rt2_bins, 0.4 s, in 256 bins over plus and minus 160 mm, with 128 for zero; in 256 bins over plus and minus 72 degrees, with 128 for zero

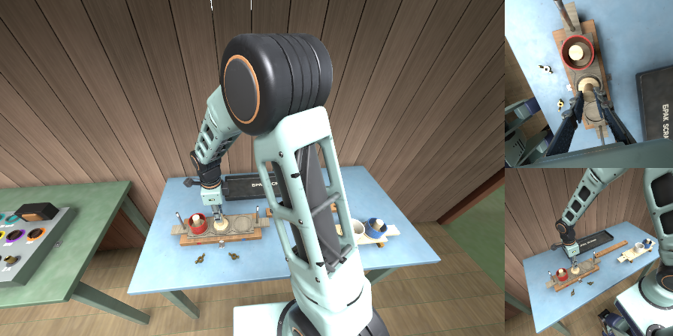R 406 226 120, 0 0 -100, 100 2 0, 25. Base. Camera 3 128 718, 74 -6 -67, -8 -100 0

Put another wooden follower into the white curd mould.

0 128 127 135 128 128 128 227 128 128 128
